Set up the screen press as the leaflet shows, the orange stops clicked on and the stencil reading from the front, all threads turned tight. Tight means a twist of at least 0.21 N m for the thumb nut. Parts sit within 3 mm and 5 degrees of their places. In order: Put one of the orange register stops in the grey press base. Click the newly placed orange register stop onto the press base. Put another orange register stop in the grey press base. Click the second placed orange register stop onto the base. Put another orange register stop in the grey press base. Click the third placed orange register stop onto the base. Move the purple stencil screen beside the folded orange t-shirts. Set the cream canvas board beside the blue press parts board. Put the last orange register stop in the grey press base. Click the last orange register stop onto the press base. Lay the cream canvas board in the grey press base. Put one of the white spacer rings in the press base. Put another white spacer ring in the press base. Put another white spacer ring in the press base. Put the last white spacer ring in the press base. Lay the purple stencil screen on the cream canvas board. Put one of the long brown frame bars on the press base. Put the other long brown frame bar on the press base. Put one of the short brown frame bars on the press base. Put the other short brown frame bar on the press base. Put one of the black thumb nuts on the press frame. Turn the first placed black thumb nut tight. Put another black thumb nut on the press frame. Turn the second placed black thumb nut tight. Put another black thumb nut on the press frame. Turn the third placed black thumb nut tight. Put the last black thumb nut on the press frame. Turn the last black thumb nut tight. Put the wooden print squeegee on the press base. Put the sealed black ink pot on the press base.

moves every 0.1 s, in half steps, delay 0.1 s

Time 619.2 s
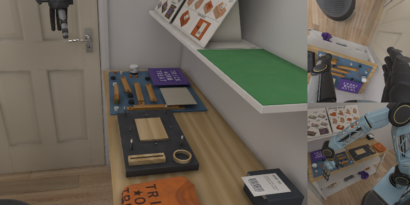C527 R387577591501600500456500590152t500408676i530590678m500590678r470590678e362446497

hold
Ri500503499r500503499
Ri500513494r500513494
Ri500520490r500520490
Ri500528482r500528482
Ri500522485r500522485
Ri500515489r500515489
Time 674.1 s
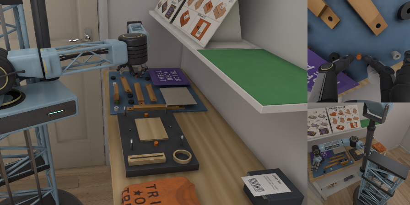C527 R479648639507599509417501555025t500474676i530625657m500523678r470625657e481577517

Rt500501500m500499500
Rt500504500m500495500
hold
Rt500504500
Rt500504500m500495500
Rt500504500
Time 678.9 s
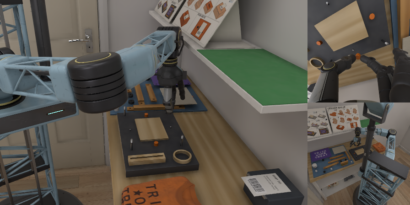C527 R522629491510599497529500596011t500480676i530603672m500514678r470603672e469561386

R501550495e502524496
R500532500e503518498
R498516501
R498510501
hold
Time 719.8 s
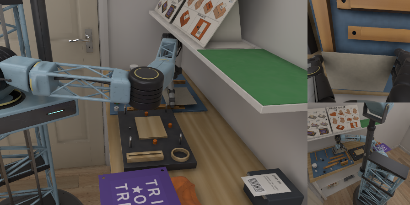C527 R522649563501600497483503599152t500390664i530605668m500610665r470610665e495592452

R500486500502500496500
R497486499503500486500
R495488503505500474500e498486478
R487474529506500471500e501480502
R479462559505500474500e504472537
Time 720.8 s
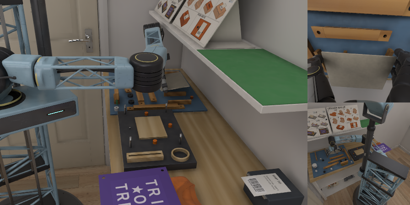C527 R514640590522598502484502599152t500390664i530605668m500610665r470609665e495584470

R466500615499498503500e478500615
R469500616502500503500e473500616
R469502616502500503500e466500615
R471510608500500507500e460502610
R475522594498500513500e457514600
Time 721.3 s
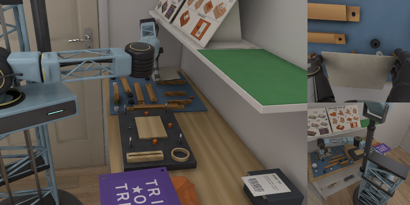C527 R505641621517599501484502599152t500390664i530605668m500610665r470609665e488584502

R485526558499500517500t500506504m500494504
R497526523498500520500
R504518502500500516500
R502510499501500509500
R499506498
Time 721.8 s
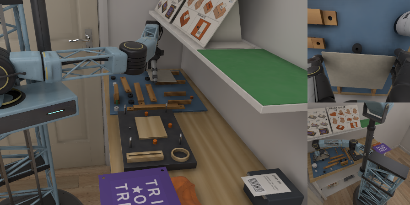C527 R502647632502600498484502599152t500390664i530605668m500609666r470609665e480588520

R500506500t500505503i500499500m500495502r500497502
R502506499500500500500t500502501i500499500m500499501r500499501
Rt500499500i500501500m500501500r500501500
Rt500499499i500502499m500501499r500500499
Rt500499499i500502498m500501499r500501499
Rt500499498i500502498
Rt500497497i500504498m500504498r500504498
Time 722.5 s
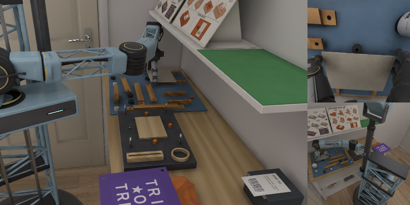C527 R502648632501600498484502599152t500388663i530606667m500611664r470610664e480588520

Rt500493493i500510495m500508495r500507496
Rt500493494i500510495m500507496
Ri500508495
Rr500503498
hold
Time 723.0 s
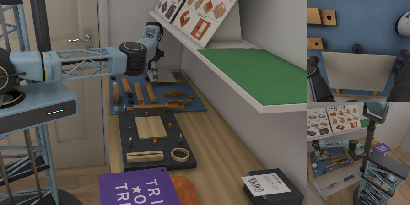C527 R502648632501600498484502599152t500381656i530617661m500619660r470616661e480588520

Rr500502499
Ri500502499
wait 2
R498496501501500497500
R498490501502500492500
R497478499502500485500
R496468498504500479500e510478482
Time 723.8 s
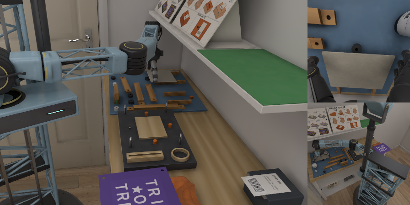C527 R502647632505600499484502599152t500381656i530619660m500619660r470619660e480588519

R497460499505500481500e509478480
R499460498503500486500e506480490
R500468500501500490500
R498482501
hold
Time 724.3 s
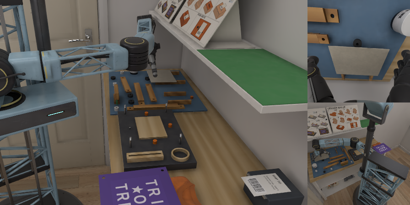C527 R502638632519598502484501599152t500381656i530619660m500619660r470619660e482582516

R499498498
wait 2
R500500500
Rt500503503i500501500m500496503r500501500
Rt500511510i500503499m500487509r500502499
Rt500521516i500504498m500478515r500501501
Rt500524517i500504498m500476515r500504498
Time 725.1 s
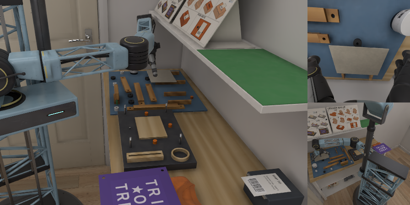C527 R502637632519598502484501599152t500385661i530621659m500612665r470620659e482581516

Rr500504498
Rt500511507m500490505
Rr500501499
hold
R500498500t500503501m500497501
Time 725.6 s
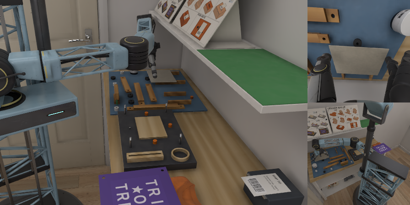C527 R502637632519598502484501599152t500406675i530625657m500591678r470624658e482581516

R504490495501500497500t500506500m500494500
R511482487t500509500m500491500
R526484466504502491500t500510500m500490500e519490461
R543490447504506484500t500510500m500490500e527492435
R558498426507508480500t500509500m500489500e533496415
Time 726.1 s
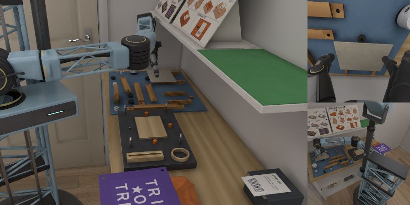C527 R506635627524597503485500599140t500417676i530625657m500580678r470621661e484579512

R566500415508508479500t500508500m500489500e535502402
R571502409508508479500t500506499m500489500e531500400
R573504408508508479500t500506499m500489500e526498399
R571506409507508480500t500506499m500488500e520502397
R573504408508508482500t500508500m500488500e515504405
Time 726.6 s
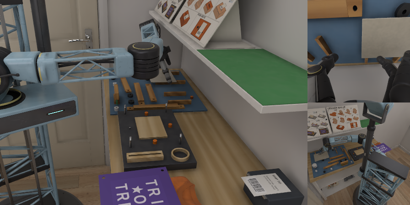C527 R525635605543590508493495600112t500428676i530625657m500563678r470621661e492579486

R572504410509508483500t500509500m500488500e511504405
R574504409507508484500t500509500m500488500e507504405
R570502414507508489500t500509500m500488500e502506410
R564504420507508491500t500509500m500488500e501512423
R555506432504506500500t500509500m500488500
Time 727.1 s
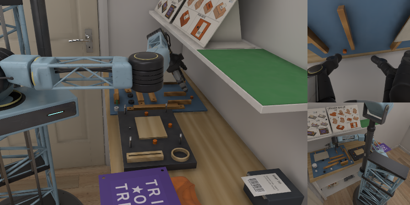C527 R545637581555583511499488599084t500439676i530625657m500546678r470621661e495580460

R545506447501504506500t500510500m500488500e501506458
R528512465501504509500t500510500m500488500e501512478
R517508481500502507500t500510500m500488500e499506491
R507504491t500511500m500495500e500502496
R502506496t500512500m500495500
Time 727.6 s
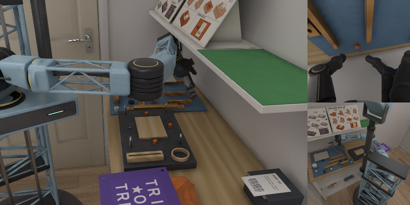C527 R554638570552585510502487599053t500452676i530625657m500528678r470621661e495583450

R500506500t500512500m500496500
Rt500512500
Rt500512500
Rt500501500m500498500
Rt500503499i500499501m500494498r500503498
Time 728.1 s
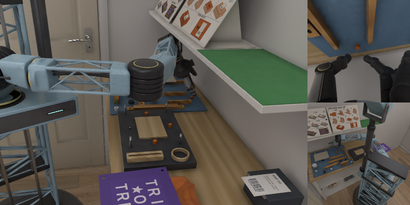C527 R555640570552585510502487599032t500468676i530625657m500524678r470621661e495583450

Rt500502500i500500499m500500499r500504496
R500500500500500504500t500505500m500501500
R501504502499500510500t500505500i500501499
R503510501497500518500t500501500m500501501
R503516501494500525500t500503499i500503498m500495499r500498502e503508528
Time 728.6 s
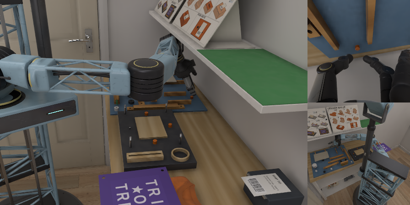C527 R555640571547588509503488599028t500472676i530621660m500523678r470624657e495583451

R501522502493500532500t500501500i500503497m500501500r500501500
R504524502493500539500t500502500m500498500r500500501
R505516501493500539500m500503501r500501499e500512556
R504510500494502536500e500510558
R503506501495500531500t500501500e498508552
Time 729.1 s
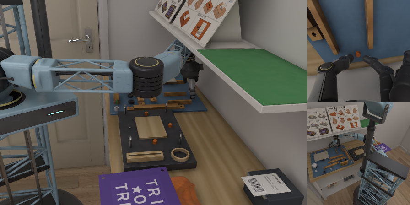C527 R555646571517598503506496600025t500473676i530624657m500522678r470624657e495586462

R501502502495500524500m500501500
R500506500495500515500
R502504499497500507500
R499506498499500503500
R500506500t500501500m500498500
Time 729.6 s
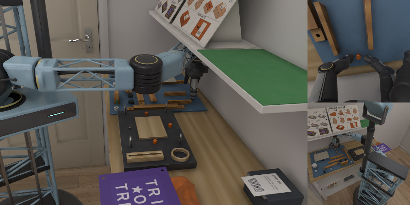C527 R555647571501600500506500600026t500474676i530624657m500524678r470625657e495587472

R500504500t500505500m500495500
Rm500495500
Rm500495500
Rt500504500m500495500
Rt500504500m500495500
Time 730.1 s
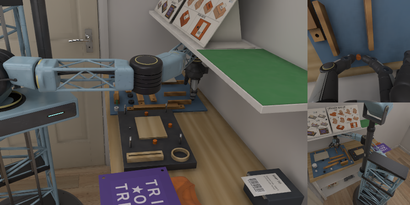C527 R555648571501600500506500600016t500479676i530624657m500518678r470625657e495587472

Rt500504500m500495500
Rt500501500m500498499
Rt500503499i500496503m500493497r500496504
Rt500503498i500493506r500493506
Rt500505498i500492506m500492497r500493506
Ri500492506r500492506
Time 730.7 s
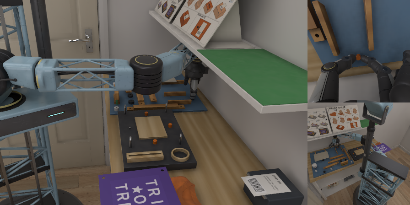C527 R555648571501600500506500600011t500480676i530621660m500515678r470622659e495587472

Ri500492506m500493498r500492506
Ri500492505r500492506
Ri500492505r500492505
Ri500492505r500494504
R500494500501500497500
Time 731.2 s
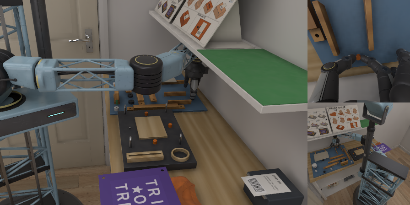C527 R555648571501600500506500600011t500480676i530609668m500515678r470611668e495587472

R500488500500500493500i500496503r500495503
R497488499503500482500
R496492500505500474500
R496488498506500464500
R493482497509500457500e501492432
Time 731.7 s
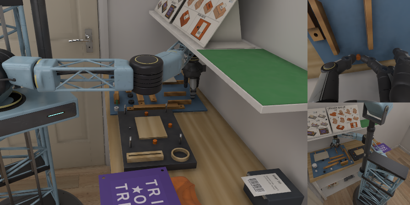C527 R555646571513599502506498600011t500480676i530603672m500515678r470604672e495585466

R490474494510500454500e499490431
R485470486508500455500e496480435
R464464468505496462500e492476421
R448456445504494472500e489474411
R433466423499494494500e484474407
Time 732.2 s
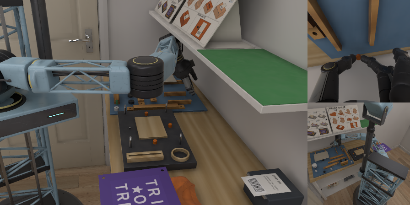C527 R552639568550586509502488599011t500480676i530603672m500515678r470604672e495580447

R427480413493494516500e482480415
R424484408491494531500e481484425
R423484406489494539500e481488432
R423486406488492542500e479492433
R424486408489492544500e479494441
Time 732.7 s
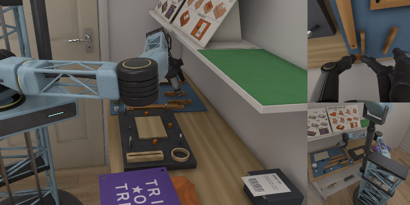C527 R532633544539592508497493600011t500480676i530603672m500515678r470604672e490575424

R424484408489492544500e478500439
R424484408491492543500e476506440
R423484406492494533500e471504436
R420486405493494523500e464502428
R419486406497492514500e455500420
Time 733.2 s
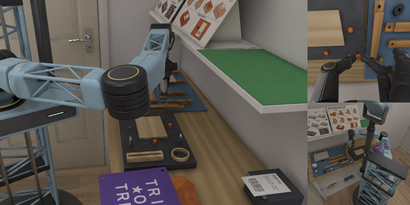C527 R512630519507600501491500600011t500480676i530603672m500515678r470603672e483575406

R419486406498492508500e446502409
R419486406499492505500e440500410
R420488408498492504500e433492412
R426504414498492504500e426470414
R437524426499494503500e428474426
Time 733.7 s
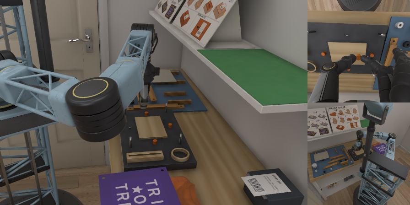C527 R490627494503600500484501599011t500480676i530603672m500515678r470603672e467575381

R458546453500496504500e454504453
R481556479e481532476
R496548493e498528497
R499530498e502520499
R500516500
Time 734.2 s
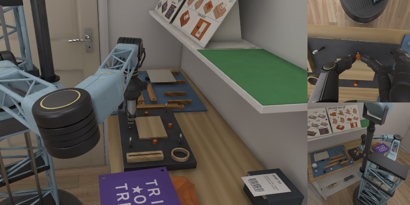C527 R481638482501600499480501598011t500480676i530603672m500515678r470603672e457576369

R500510500
hold
hold
hold
R500502500
R500504500
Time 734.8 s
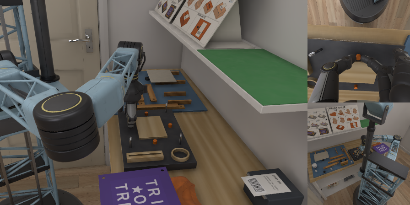C527 R481640482501600499481501598011t500480676i530603672m500515678r470603672e457578369

R498506501
R498508501
R500508500
R500508500
R500506500
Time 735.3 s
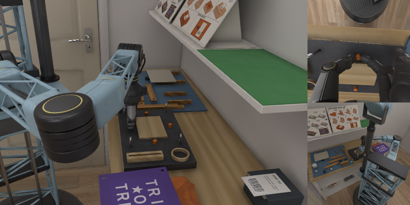C527 R481642482501600499481501598011t500480676i530603672m500515678r470603672e457579369

R500508500
hold
hold
hold
Rt500503499m500497499
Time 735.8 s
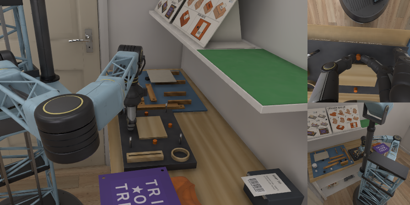C527 R481644482501600499481501598011t500480676i530603672m500515678r470603672e457579369

Rt500501500m500499500
Rt500499500m500501500
hold
Rt500498500m500501500
Rm500501500
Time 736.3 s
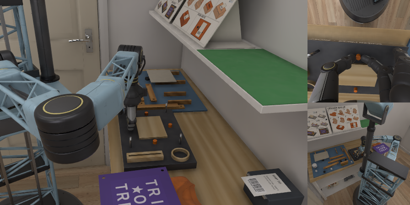C527 R481643482501600499481501598014t500479676i530603672m500517678r470603672e457579369

Rt500496500m500503500
Rt500497500
Rt500498500i500510494m500504500r500509494
Rt500501500i500515490r500515490
R500498500t500501500i500515489r500516489
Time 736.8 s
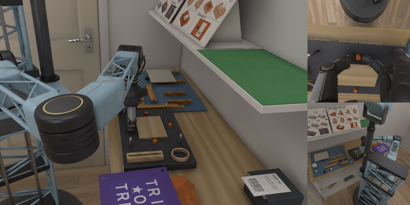C527 R481644482501600499481501598021t500476676i530608670m500520679r470607670e457579369

R500494500i500512490r500513490
R500488500i500508493e500498500
R500484500i500506495r500505496e500496500
R500486500e500496500
hold
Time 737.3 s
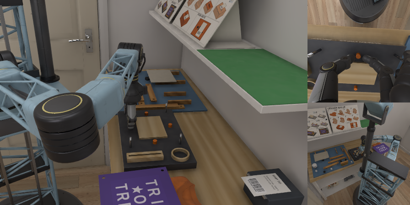C527 R481641482501600499481501598021t500477676i530623658m500521679r470624658e457579369

hold
Rt500502500m500497499
Rt500505500m500494499
hold
Rt500505500m500495500
Rt500505500m500496500
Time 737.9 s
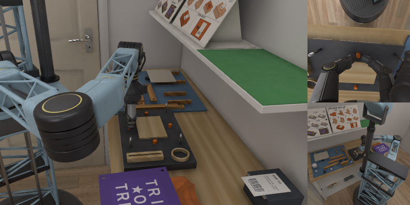C527 R481641482501600499481501598012t500481676i530624657m500516678r470624657e457578369

Rt500505500m500496500
Rt500505500m500495500
Rt500505500m500496500
Rt500505500m500496500
Rt500501500m500499500
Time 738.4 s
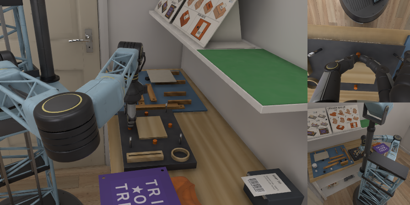C527 R481641482501600499481501598000t500487676i530624657m500511678r470624657e457578369

Rt500507497i500497503m500488495r500499501
R499508498t500517491i500494505m500473486r500496504
R499514498t500527485i500493506m500460475r500492507
R499518498t500522488i500492506m500467480r500491507
R499524498t500517492i500492506m500473486r500492506
